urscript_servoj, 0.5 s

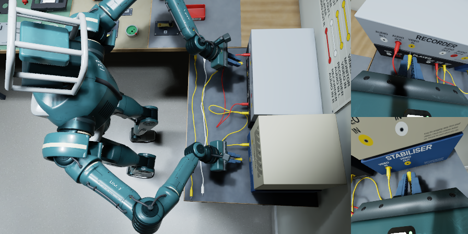R joints 94 37 -125 102 -156 51 103, 591 -178 52, 76 2 -64, 2 -100 -1, 11. L joints 108 43 -124 109 38 -53 -88, 591 198 146, 77 0 -64, -1 -100 0, 10. Torso joints 417. Base. Camera 482 -385 1239, -11 30 -95, 99 4 -10
servoj([1.6486, 0.6412, -2.1889, 1.7806, -2.7197, 0.8871, 1.8060]) # right
rq_move(231) # right
servoj([1.8763, 0.7514, -2.1626, 1.9019, 0.6637, -0.9175, -1.5300]) # left
rq_move(232) # left
set_torso([0.417])
set_base([0.000, 0.000, 0.0000])

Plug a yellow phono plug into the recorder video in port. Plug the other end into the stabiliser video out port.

servoj([1.6458, 0.6333, -2.1865, 1.7520, -2.7106, 0.8628, 1.7913]) # right
rq_move(255) # right
servoj([1.8708, 0.7392, -2.1604, 1.8731, 0.6729, -0.9008, -1.5417]) # left
rq_move(255) # left
set_base([0.000, 0.000, 0.0001])
